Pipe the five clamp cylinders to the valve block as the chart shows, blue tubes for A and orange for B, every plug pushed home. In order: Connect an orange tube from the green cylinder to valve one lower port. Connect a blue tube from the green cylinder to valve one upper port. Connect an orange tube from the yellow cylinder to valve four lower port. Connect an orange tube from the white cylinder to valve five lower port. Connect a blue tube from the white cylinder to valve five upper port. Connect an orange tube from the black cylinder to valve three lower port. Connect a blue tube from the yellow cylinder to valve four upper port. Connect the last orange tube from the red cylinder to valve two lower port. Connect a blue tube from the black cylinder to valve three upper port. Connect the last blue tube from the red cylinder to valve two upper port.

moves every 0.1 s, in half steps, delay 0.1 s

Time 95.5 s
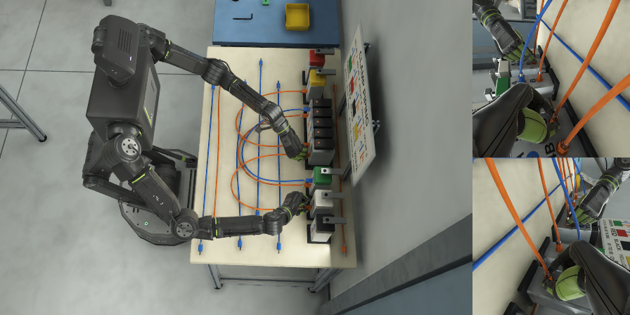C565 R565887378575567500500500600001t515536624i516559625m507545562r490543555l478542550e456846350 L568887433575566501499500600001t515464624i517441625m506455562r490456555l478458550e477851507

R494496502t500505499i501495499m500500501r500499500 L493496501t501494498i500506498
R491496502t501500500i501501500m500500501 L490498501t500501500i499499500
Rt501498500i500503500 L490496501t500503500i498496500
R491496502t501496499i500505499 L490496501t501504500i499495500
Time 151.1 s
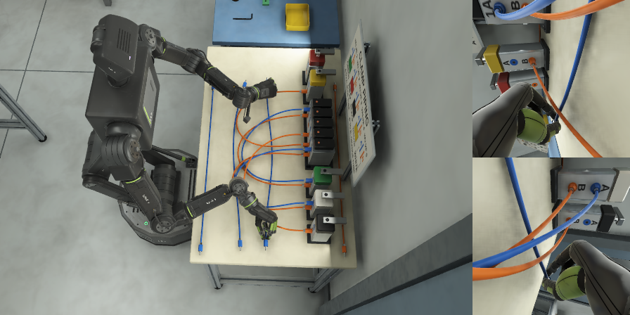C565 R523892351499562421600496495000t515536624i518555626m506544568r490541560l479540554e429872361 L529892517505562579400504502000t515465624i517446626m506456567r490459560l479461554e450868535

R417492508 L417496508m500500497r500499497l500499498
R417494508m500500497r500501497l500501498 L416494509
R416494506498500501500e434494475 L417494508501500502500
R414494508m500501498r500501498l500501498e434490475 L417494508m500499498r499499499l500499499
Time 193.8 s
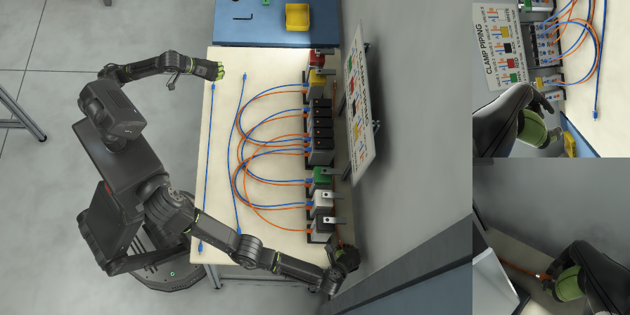C565 R597897340493582557598496518001t517535624i516557626m507544565r490542558l478541552e504853327 L482854511545562565418500557013t515473624i515433625m506457574r491460566l478461559e375855502

R487500445489530499500
R487500445489530499500
R487500445489530499500t499506498
R484498445489526499500
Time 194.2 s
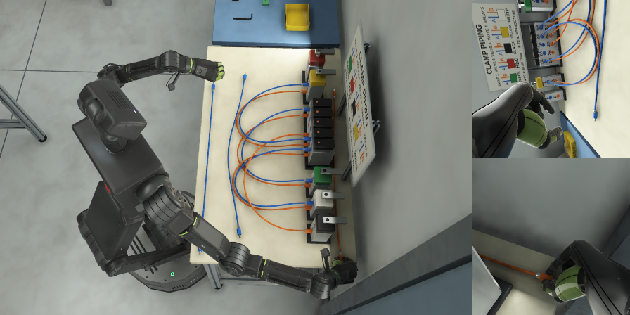C565 R596897329505586551600496496001t517535624i516557626m507544565r490542558l478541552e495860323 L482854511545562565418500557013t515473624i515433625m506457574r491460566l478461559e375855502

R480498446490522501500
R476498450492514499500
R472498455492508499500
R477496467493504501500t500502499i500497499
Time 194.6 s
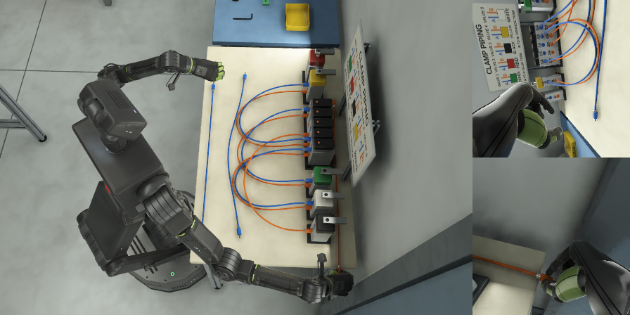C565 R592897317512589544598495483000t516538623i517553624m507544565r490542558l478541552e489863319 L482854511545562565418500557013t515473624i515433625m506457574r491460566l478461559e375855502

R483496477496502501500t499499501i500501500m499500501r500500501l500500501
Rt499496501i499504501m499500502r500500502l501500502
R495498497t499493501i499509501m500499505r500499504l500500503
R497494500t500490501i499512501m500497506l500499503
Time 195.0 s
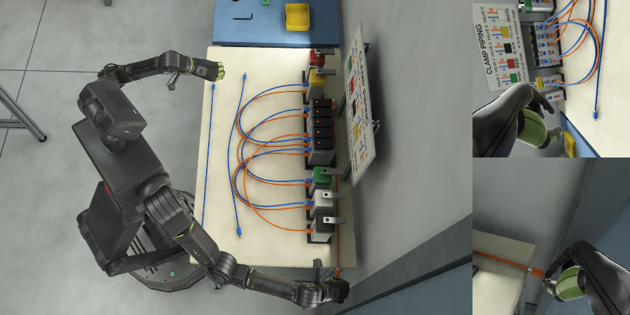C565 R589897313512590541598495482000t515537623i517553624m506544566r490542559l478541553e487863317 L482854511545562565418500557013t515473624i515433625m506457574r491460566l478461559e375855502

R497490500t500492501i499510501m500498505r500497504
R497480500509502498500m500499503r500498503l500500502
R495476497517502496500t500495500i499505500m500501502r500499503l501500502
R490478495526504494500
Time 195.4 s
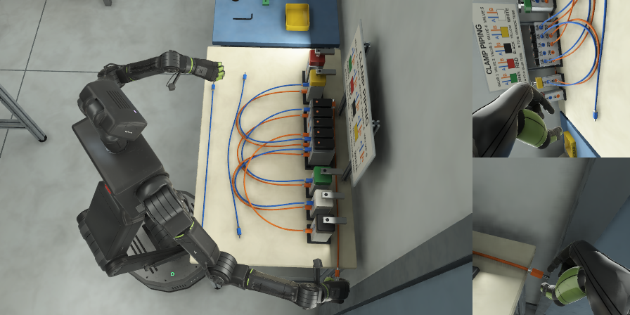C565 R589895313513588545598495481011t515528624i515566626m506542572r490539564l478540557e487863317 L482854511545562565418500557013t515473624i515433625m506457574r491460566l478461559e375855502

R486484493533504495500i500503500m500501501r500501501e499506508
R484488493537504494500m500501501r500501501l500500501e501506510
R484490493537504494500
R484494493537506494500
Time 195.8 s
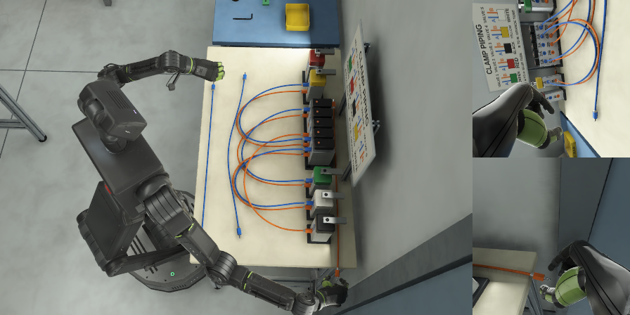C565 R587892313518574565597496477017t515524624i515569626m507543574r490540566l478540558e486864318 L482854511545562565418500557013t515473624i515433625m506457574r491460566l478461559e375855502

R482496494537504494500
R485496495531504497500l501499501
R489494496521502497500
R494496500510500499500
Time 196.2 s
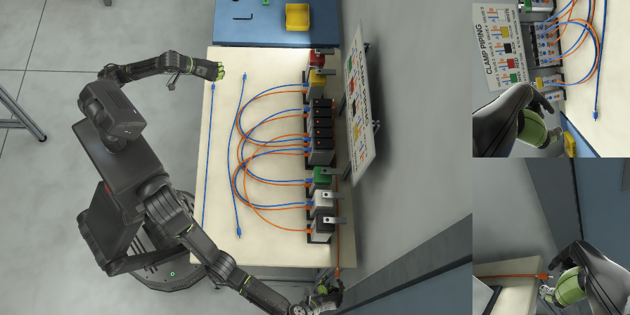C565 R584890312523555580596499473017t515524624i515569626m507543574r490540566l479539559e486865319 L482854511545561565418500557013t515473624i515433625m506457574r491460566l478461559e375855502

R496496501503500500500
hold
hold
hold
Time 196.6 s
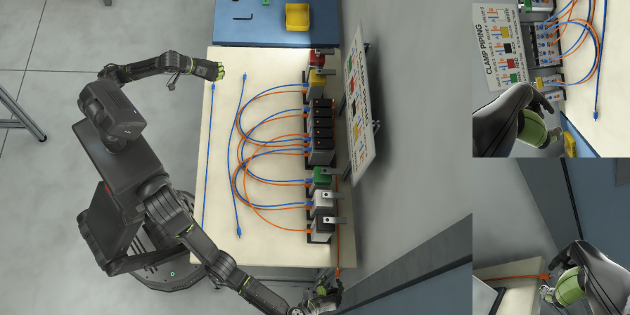C565 R583890312523553582596500473017t515524624i515569626m507543574r490540566l479539560e486865319 L482854511545562565418500557013t515473624i515433625m506457574r491460566l478461559e375855502

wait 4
Rt500499500i500502500m500500501
Rt500492502i501511502m499501512
Rt500479502i503523502m498513534
Rt500470499i506529499m498542546
Rt500473497i506524496m500554537
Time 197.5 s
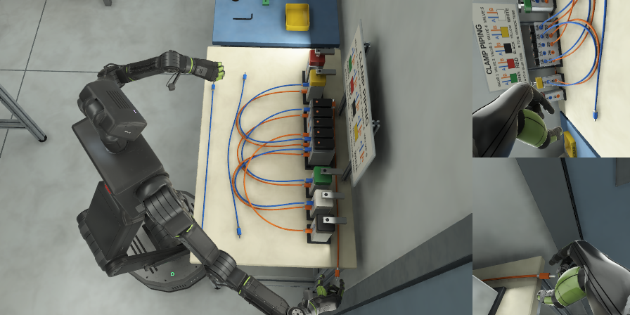C565 R583890312523553582596500473043t515510626i517587628m505549599r490540566l479539560e486865319 L482854511545562565418500557013t515473624i515433625m506457574r491460566l478461559e375855502

R496496501t500483497i505514497m502547516
Rm502527502
Rm501511499
hold
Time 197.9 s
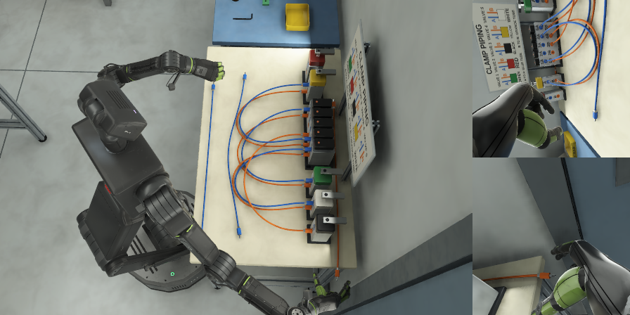C565 R583890312523553582596500473096t515488623i523606624m506604626r490540566l479539560e486865319 L482854511545562565418500557013t515473624i515433625m506457574r491460566l478461559e375855502

R498498501t500511501i500484501m500489500
R501500504
R504502507500502500500t500514501i500487500m500489500
R505504509500504500500t500512500i501489500m500488500
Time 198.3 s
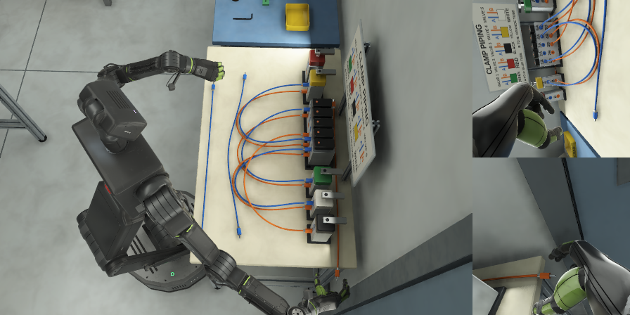C565 R584890312523553582596500473080t515498624i523591625m506596626r490540566l479539560e486865319 L482854511545561565418500557013t515473624i515433625m506457574r491460566l478461559e375855502

R506506510t500512500i501488500m500488500
R506506510500504500500t500512500i500488500m500488500
R506506510500504500500t500511500i500488500m500488500
R506506510500504500500t500510500i500488500m500488500
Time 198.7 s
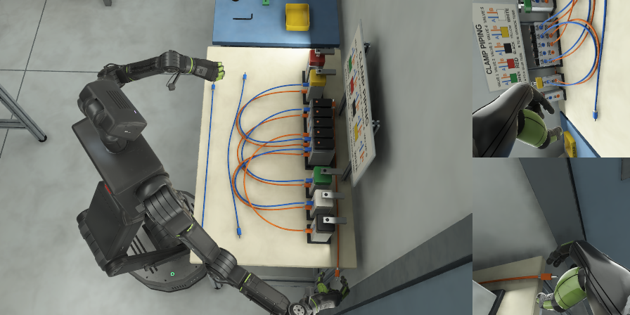C565 R586892314525553581596500470051t515513625i524577625m506581626r490540566l479539560e486866321 L482854511545562565418500557013t515473624i515433625m506457574r491460566l478461559e375855502

R506506510t500509500i500495500m500487500
R506506510500504500500t500509500i500495500m500494500
R508506509t500503500m500495500
R506506510499504498500t500504500
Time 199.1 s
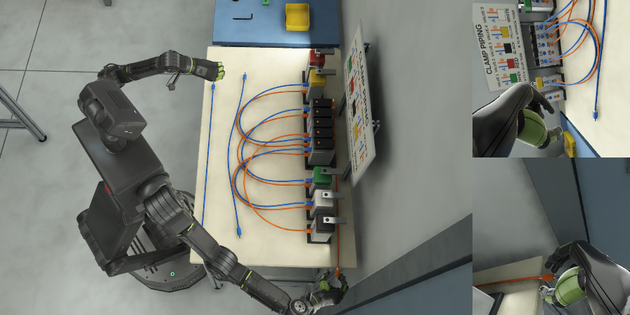C565 R588894317527553581595500468029t515524625i524568626m506569626r490540566l479539560e487866323 L482854511545562565418500557013t515473624i515433625m506457574r491460566l478461559e375855502

R506506510t500503499i500498499m500497499
R505510509500502500500t501508498i499496499m500496498r500500497l500500498
R505514506t500501500i500501500m500500499r500501500l500501500
R505516506m500501501r500500501l500500501
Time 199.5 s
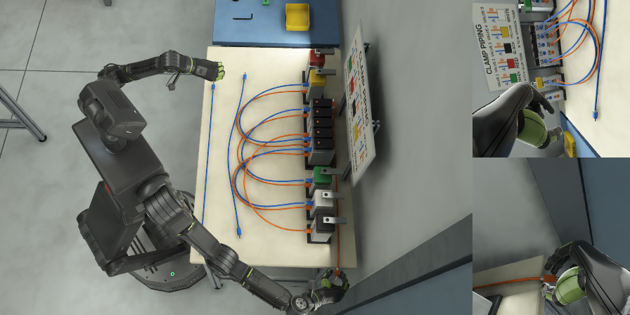C565 R590898319528553580594500466020t515530623i523564625m506564624r490540565l479539558e488866325 L482854511545562565418500557013t515473624i515433625m506457574r491460566l478461559e375855502

R504512505i500502501m500502501l500500501
R501510504
R500504503
hold
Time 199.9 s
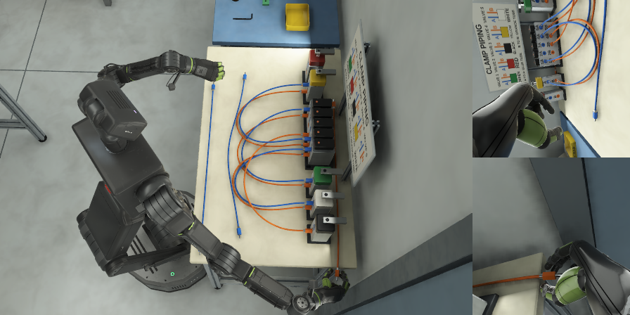C565 R591900320528553580594500466024t515527624i523566626m506566625r490540566l479539560e490865325 L482854511545562565418500557013t515473624i515433625m506457574r491460566l478461559e375855502

hold
Rt500506500i500494500m500495500
hold
Ri500493500m500495500
Rt500505500i500493500m500495500
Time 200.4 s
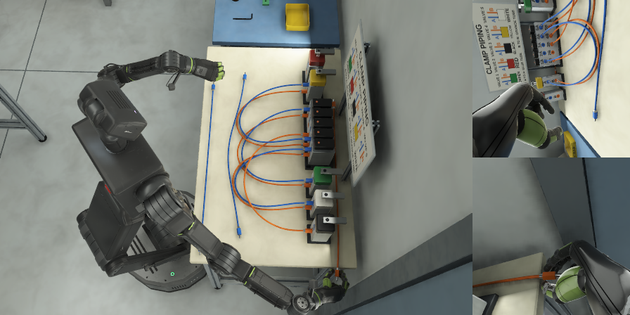C565 R591900319529553580594500466015t515532624i524561626m506562625r490540566l479539560e490865325 L482854511545562565418500557013t515473624i515433625m506457574r491460566l478461559e375855502

Rt500504500i500493499m500495500
Rt500499500i500498499m500495500
R497498500m500495500
Rt500500499m500494499
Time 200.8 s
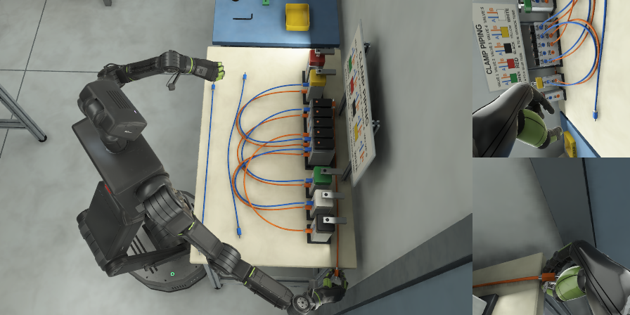C565 R591900319528553580594500466010t515531625i524558626m506556626r490540566l479539560e490865325 L482854511545562565418500557013t515473624i515433625m506457574r491460566l478461559e375855502

Rm500494500
Rt501507498i499497499m500499499r500500499
Rt501508498m500501499r500500497l500500497
Rt500507499
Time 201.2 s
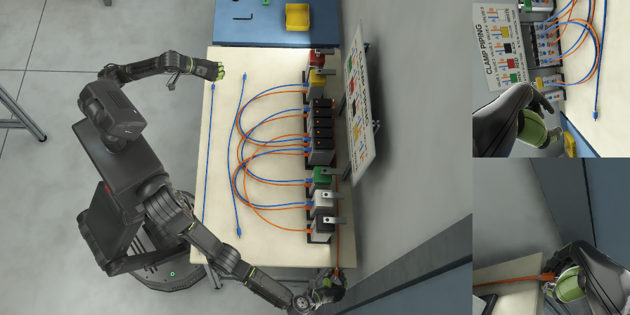C565 R591901319529553580594500466007t515533624i524557625m506553625r490540566l479539559e490865325 L482854511545562565418500557013t515473624i515433625m506457574r491460566l478461559e375855502

Ri500497499m500499499r500500497
Ri499496499m500498499r500500497l501501498
Rt501505499l501501498
Rr500501498l501501498
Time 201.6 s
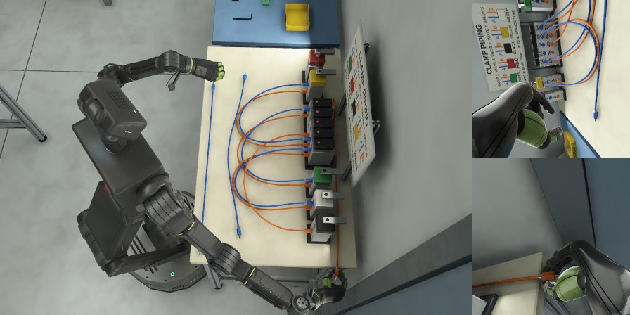C565 R591901319529553580594500466007t514534624i523558626m506554625r490540561l479540555e490865325 L482854511545562565418500557013t515473624i515433625m506457574r491460566l478461559e375855502

Ri500495499r500501498l500501498
Rt502506498r500501498
hold
Rr500501498l500500499
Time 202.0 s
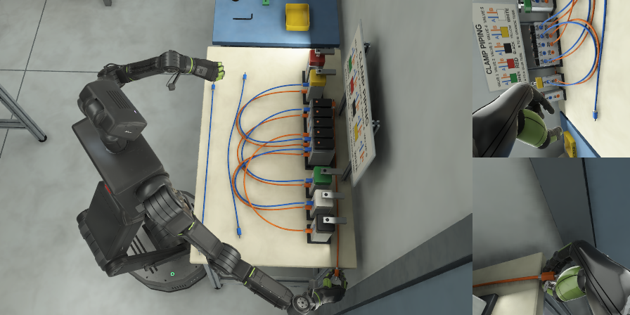C565 R591901319529553580594500466007t515534624i524557626m506554625r490541559l479541554e490865325 L482854511545562565418500557013t515473624i515433625m506457574r491460566l478461559e375855502

Ri498495498
Rm500497499
R497496497l500500499
R497496490m500498499r499501499
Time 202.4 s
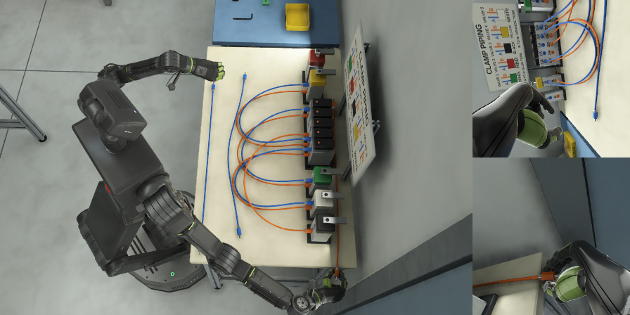C565 R591901319528553580594500466006t515534624i524557626m507553625r490542558l478541553e490865325 L482854511545562565418500557013t515473624i515433625m506457574r491460566l478461559e375855502

R497496481
R495496475
R496496480t500503499i500498499m500499499
R497496487t500499500i500501500m500501500r501499500
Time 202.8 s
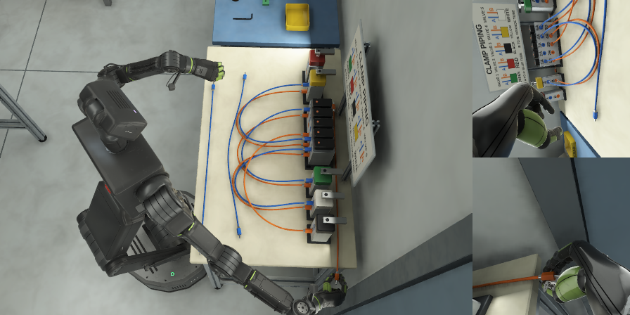C565 R591900315529553580594500466006t515534624i523557626m507553625r490542557l478541552e491864323 L482854511545561565418500557013t515473624i515433625m506457574r491460566l478461559e375855502

R498496494t500497500i500503500m500503500
Rt500495500i500505500m500505500
Rt500491500i500510500m500513500r500500502l501499502
Rt500499500i500503500m500506501r500498503l500499504
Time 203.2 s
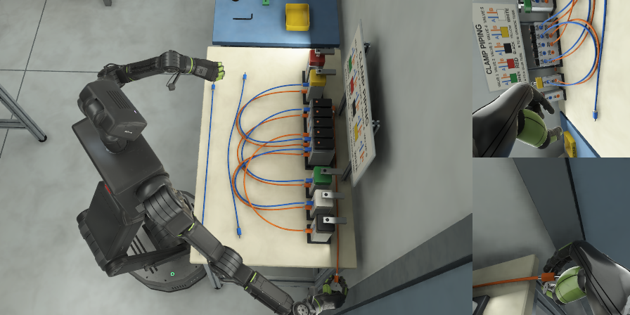C565 R591900314529553580594500466018t515528624i524563626m507560625r491541558l478541552e491863322 L482854511545562565418500557013t515473624i515433625m506457574r491460566l478461559e375855502

R493480498499498498500t500490500i500511500m500515501r500499506l500499503
R485456495499494498500t500483500i500519499m500520500
R477448491500492500500i500518500r500500504l500500502
R471452488501490502500
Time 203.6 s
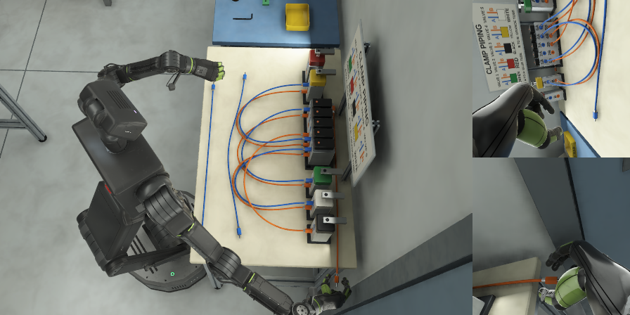C565 R589895313527553580595499469047t515516624i524578625m507578625r491540563l478540555e490863321 L482854511545562565418500557013t515473624i515433625m506457574r491460566l478461559e375855502

R478468490500492500500r500500502
R490486495502496499500l501499503
R497496500
hold
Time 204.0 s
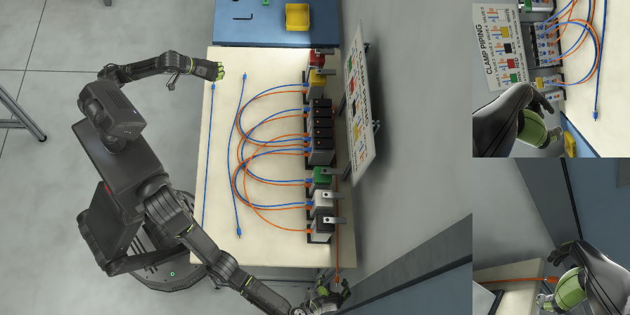C565 R585890312523553582596500473060t515509624i524584626m507584625r491540566l479539559e488863318 L482854511545561565418500557013t515473624i515433625m506457574r491460566l478461559e375855502

Rt500503500i500499499m500498500
R501502507t500513500i500489499m500488500
R505510515500502500500i500488500
R511522525500504500500t500511500i500488500m500488500
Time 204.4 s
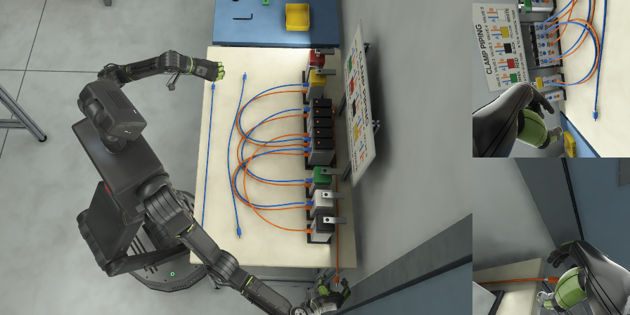C565 R586891313523553582596500473041t515519624i524576625m507574625r491540566l479539560e488864319 L482854511545561565418500557013t515473624i515433625m506457574r491460566l478461559e375855502

R516532534500506500500t500499500i500499500m499500500
R516532531t501504499i500498499m499498499l500500499
R511526522497504500500t500503500i500496500m500496500l500501500
R508520512i500496500m500496500l500501500
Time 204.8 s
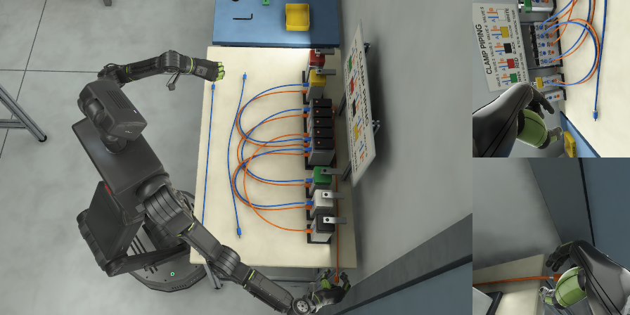C565 R590897318525553581595500470034t515522624i524572625m506571625r491540566l479539559e489865323 L482854511545562565418500557013t515473624i515433625m506457574r491460566l478461559e375855502

R504518507t500503501i500497501m500497501l500500501
R503510503t500502500i499500500m500499500
R501508504t501509498i499496499m500496499r499500498l500500498
R500504503t500502500i500499500m500499500r499500500l500500499
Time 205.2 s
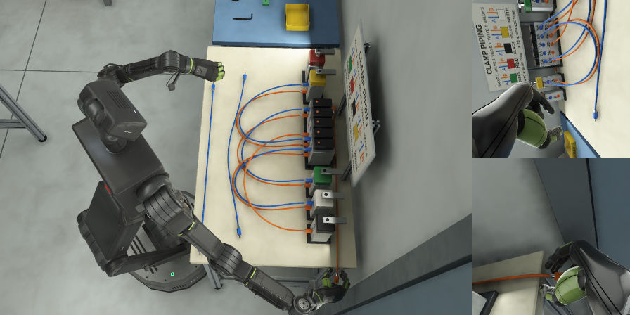C565 R591901320526553580595500469026t515526624i523568625m506567625r491540566l479539560e491864324 L482854511545561565418500557013t515473624i515433625m506457574r491460566l478461559e375855502

Rt500507498i500496499m500497499r500500499
Rt499497501i501500501m500501501
Rt500502501i500497501m500496501r500500501l501500501
Ri500497501
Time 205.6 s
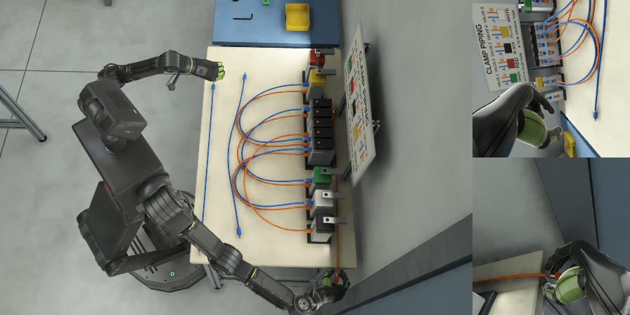C565 R591902320526553580595500469020t515530624i524565625m506565625r490540565l478539559e491864325 L482854511545562565418500557013t515473624i515433625m506457574r491460566l478461559e375855502

Rt500504500i500494500m500495500
Rt500505500i500493500m500494500
Rt500505500i500494500m500494500
Rt500504500i500494500m500494500
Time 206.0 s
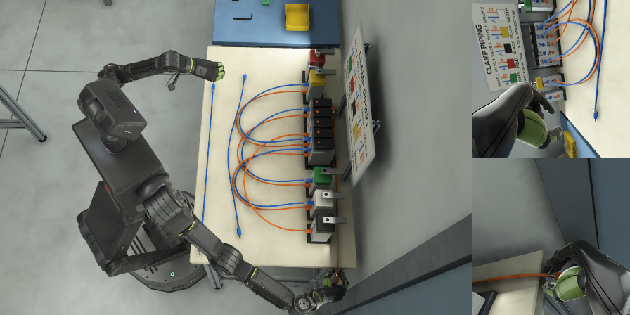C565 R591902320526553580595500469009t515534625i524559626m506559626r490540566l479539560e491864325 L482854511545562565418500557013t515473624i515433625m506457574r491460566l478461559e375855502

Rt500505500i500493500m500494500
Rt500505500i500493500m500494500
Rt500505500i500492498m500494499
Rt500507500m500499499
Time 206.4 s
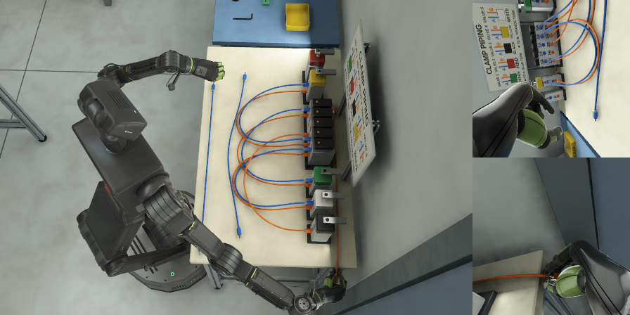C565 R591902320526553580595500469000t515538625i524553626m506552626r490540566l479539560e491864325 L482854511545561565418500557013t515473624i515433625m506457574r491460566l478461559e375855502

Rt500509497i498493498m500496498l500500499
Rt501516494i497491497m499493496r500500497l500500497
Rt502522491i496488495m499489495
Rr500500497l501500497
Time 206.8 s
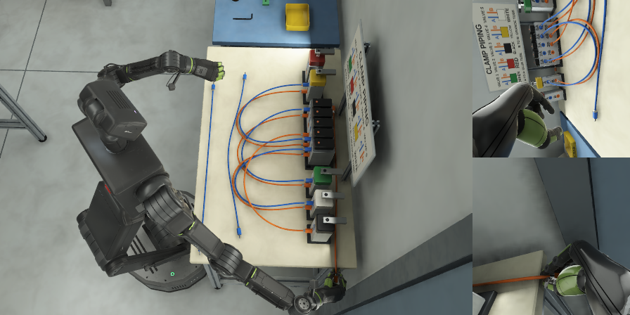C565 R591902320526553580595500469000t515539625i525550626m506549625r490540563l479539557e491864325 L482854511545562565418500557013t515473624i515433625m506457574r491460566l478461559e375855502

Ri496490496r500500497l501501498
Rl501501498
Rr500500497l500500498
Rl500500498
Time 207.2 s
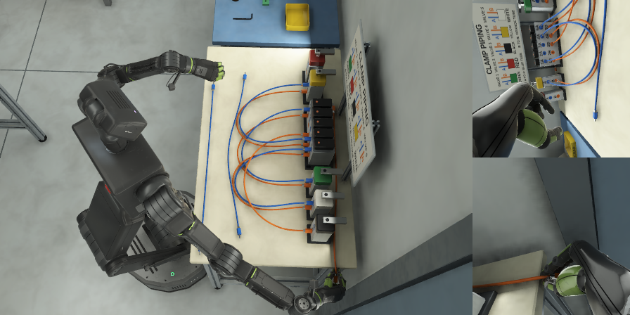C565 R591902320526553580595500469000t515539625i525550626m507548625r490540561l479540555e491864325 L482854511545561565418500557013t515473624i515433625m506457574r491460566l478461559e375855502

Rr500501497l500500498
Rl500501498
Rr500501498l500501498
Rr500501498
Rl500501499
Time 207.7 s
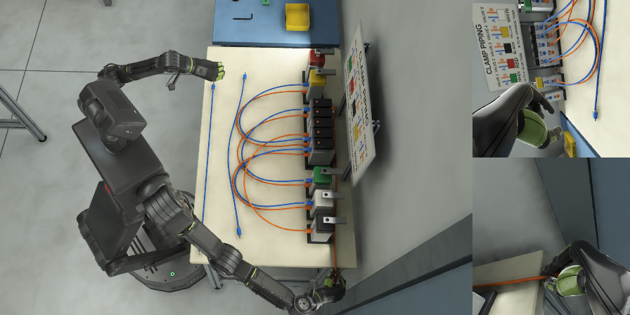C565 R591902320526553580595500469000t515539625i525550626m507548625r490541557l478541552e491864325 L482854511545562565418500557013t515473624i515433625m506457574r491460566l478461559e375855502

Rt502521492m499494496
Rt501512495i498497498m499500498r500499502l500500501
Rt500500498i500509501m500509500r500499506l501498505
Rt500493499i499510500m500514501
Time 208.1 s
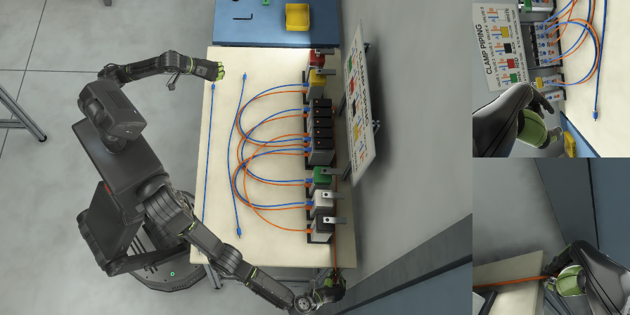C565 R591902320526553580595500469000t515539625i525550626m507548624r490541557l478542551e491864325 L482854511545562565418500557013t515473624i515433625m506457574r491460566l478461559e375855502

Rt500491500i500513500m500513501r500500508l500499503
Rt500491501i499507500r500500505l500500502
Rt500497500m500502500r500500502
Ri500499500r500500501l500500502
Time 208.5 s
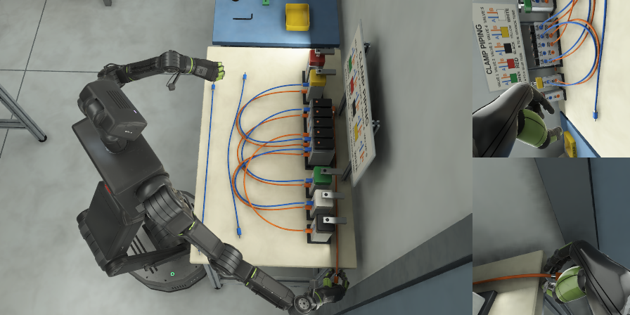C565 R591902320526553580595500469017t515531624i524563626m506563625r490540566l478540557e491864325 L482854511545562565418500557013t515473624i515433625m506457574r491460566l478461559e375855502

Rl500500502
hold
hold
R497502500l500499501
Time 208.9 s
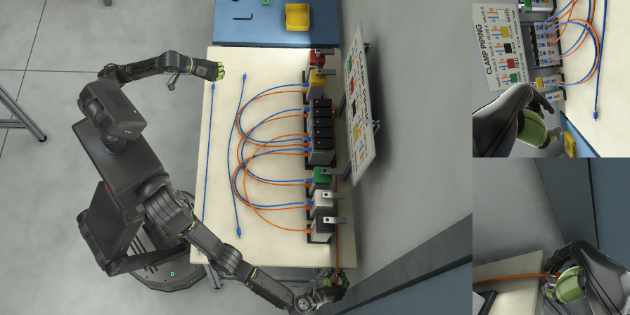C565 R591902320526553580595500469016t515531624i524562626m507563625r490540566l478540559e491864325 L482854511545562565418500557013t515473624i515433625m506457574r491460566l478461559e375855502

R497504500
hold
Rl501500500
Rt500501500i500496499m500498500
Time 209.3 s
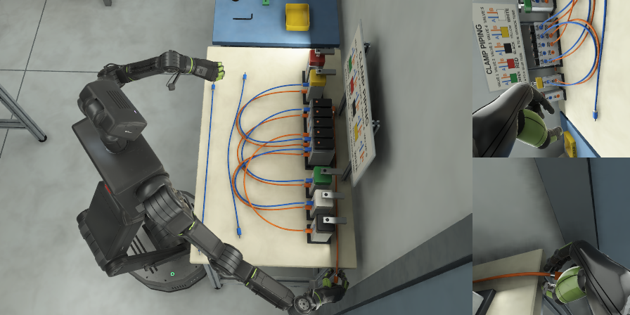C565 R591903320526553580595500469016t515531624i524562626m507563625r490540566l478539560e491864324 L482854511545562565418500557013t515473624i515433625m506457574r491460566l478461559e375855502

Rt500504500i500494499m500496500
Ri500494500m500495500
Rt500504500m500495500
Rt500503500i500496500m500495500
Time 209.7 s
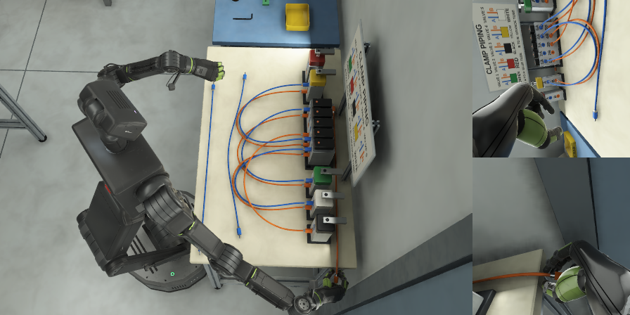C565 R591903320526553580595500469008t515535624i524556625m507558625r490540566l479539560e491864324 L482854511545562565418500557013t515473624i515433625m506457574r491460566l478461559e375855502

Rt500503500i500495500m500495500
Rt500503500i500495500m500495500
Rt500503500i499494499m500495500
Rt500504500i499494498m500495500
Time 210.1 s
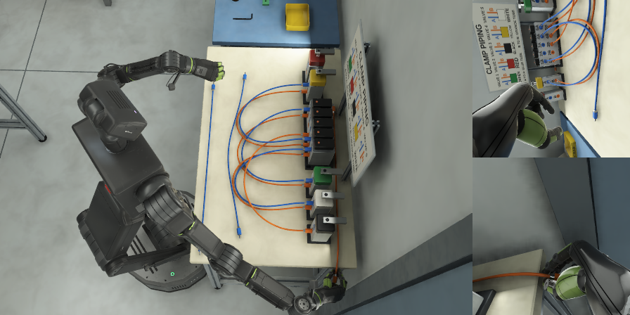C565 R591903320526553580595500469000t515538624i524552626m507553625r490540566l479539560e491864324 L482854511545562565418500557013t515473624i515433625m506457574r491460566l478461559e375855502

Rt500501500i499497499m499499500
Rt501508497i498495498m499496498r500500498l500500499
Rt501514495i498493497m499494496r500500497l500500497
Rt501510497i498494498m500496498
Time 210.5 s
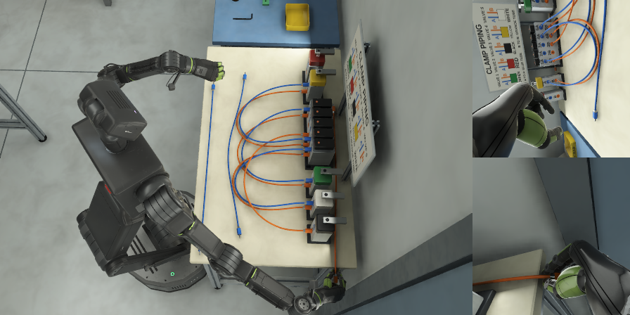C565 R591903320526553580595500469000t515538624i524550625m506550625r490540566l479539559e491864324 L482854511545562565418500557013t515473624i515433625m506457574r491460566l478461559e375855502

Rr500500497l501500497
Rt501511496i498494498m499496498r500500497
Rt501513496i498493498l501501498
R498498501r499500497l500500498
